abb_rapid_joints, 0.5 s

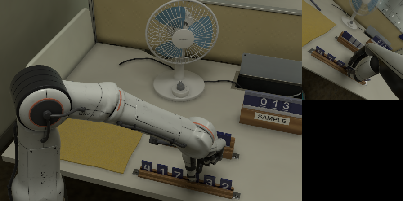R joints 32 1 128 39 42 -97, 512 -142 65, 0 1 -100, 96 30 0, 17, tips 22 47 177, 34 85 178, 9 86 178, -14 57 94, -30 56 85. Torso joints 359. Base. Camera -326 -580 1046, 65 46 -60, 57 -82 -1
MoveAbsJ [31.5,0.9,127.8,39.3,42.2,-97.2], vmax, fine, tool0;
g_MoveTo 17.3;
Set_thumb [21.6,47.0,176.7];
Set_index [33.7,85.3,177.8];
Set_middle [9.4,85.9,177.8];
Set_ring [-14.1,57.2,93.8];
Set_little [-30.0,55.8,84.7];
Set_torso [358.8];
Set_base [0.0,0.0,0.0];

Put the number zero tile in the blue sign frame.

g_MoveTo 0.0;
Set_thumb [21.8,56.2,176.8];
Set_index [33.8,76.8,177.9];
Set_middle [9.4,76.4,177.9];
Set_ring [-14.3,56.8,94.0];
Set_little [-30.0,55.5,85.0];
